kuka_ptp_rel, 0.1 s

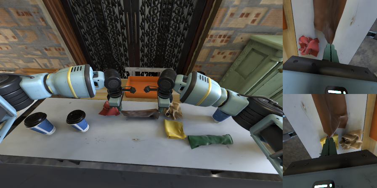R joints 93 24 -78 96 76 -96 -21, 486 -86 185, 0 0 -100, 100 -1 0, 1. L joints 108 34 -98 101 87 -82 -23, 483 147 180, 0 0 -100, -100 1 0, 1. Torso joints 460. Base. Head 3 45. Camera 161 5 629, 71 4 -71, 5 -100 0

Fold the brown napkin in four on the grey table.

R: PTP_REL {A1 -0.94, A2 0.50, A3 -0.40, A4 1.98, A5 -0.69, A6 0.30, A7 1.46}
R: GRIP(0.0)
L: PTP_REL {A1 -0.72, A2 0.47, A3 -0.39, A4 1.81, A5 -1.08, A6 0.49, A7 1.50}
L: GRIP(3.5)
